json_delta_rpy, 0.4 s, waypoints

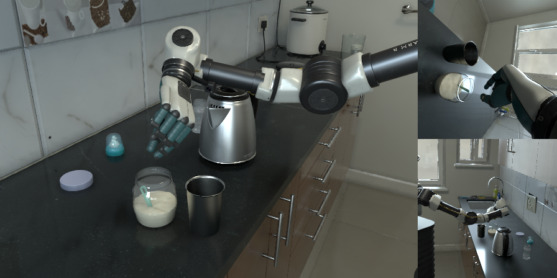R 595 -360 161, 63 14 -76, -27 96 -5, 4, tips 15 33 125, 16 60 126, 7 44 74, -10 40 66, -21 39 59. Camera 685 302 488, -26 -87 -42, -96 28 1

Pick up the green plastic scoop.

{"arm": {"position": {"x": -15.7, "y": -3.9, "z": -12.0}, "rotation": {"roll": 0.3, "pitch": 3.9, "yaw": 1.3}, "thumb": {"thumb_x": 0.0, "thumb_y": -0.1, "thumb_z": 0.0}, "index": {"index_x": -0.1, "index_y": 0.3, "index_z": 0.1}, "middle": {"middle_x": 0.0, "middle_y": 0.0, "middle_z": 0.1}, "ring": {"ring_x": -0.1, "ring_y": -0.3, "ring_z": 0.6}, "little": {"little_x": 0.0, "little_y": -0.2, "little_z": 0.5}}}
